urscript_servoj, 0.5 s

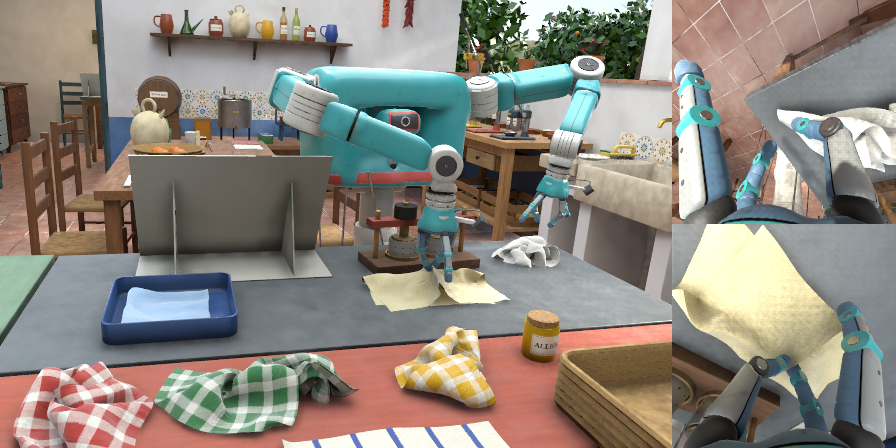R joints 86 28 -91 78 -88 72 -16, 487 -71 63, -1 0 -100, -12 -99 1, 0, tips 0 1 121, 75 0 122, 0 9 125, -76 0 122. L joints 77 101 -109 137 -96 57 61, 239 398 71, -12 -6 -99, 97 23 -13, 27, tips 0 20 123, 95 0 110, 0 -20 124, -96 0 109. Torso joints 474. Base. Camera 1489 -644 452, -91 32 -26, 32 95 4
servoj([1.4925, 0.4819, -1.5830, 1.3689, -1.5376, 1.2517, -0.2824]) # right
rq_move(255) # right
set_thumb([0.000, 0.001, 0.121]) # right
set_index([0.075, 0.000, 0.122]) # right
set_middle([0.000, 0.009, 0.125]) # right
set_ring([-0.076, 0.000, 0.122]) # right
servoj([1.3419, 1.7656, -1.8997, 2.3848, -1.6787, 0.9927, 1.0691]) # left
rq_move(200) # left
set_thumb([0.000, 0.020, 0.123]) # left
set_index([0.095, 0.000, 0.110]) # left
set_middle([0.000, -0.020, 0.124]) # left
set_ring([-0.096, 0.000, 0.109]) # left
set_torso([0.474])
set_base([0.000, 0.000, 0.0000])

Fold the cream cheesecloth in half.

servoj([1.4948, 0.4860, -1.5804, 1.3711, -1.5343, 1.2544, -0.2841]) # right
set_thumb([0.000, 0.027, 0.098]) # right
set_index([0.076, 0.000, 0.121]) # right
set_middle([0.000, -0.033, 0.082]) # right
set_ring([-0.075, 0.000, 0.122]) # right
rq_move(201) # left
set_index([0.097, 0.000, 0.108]) # left
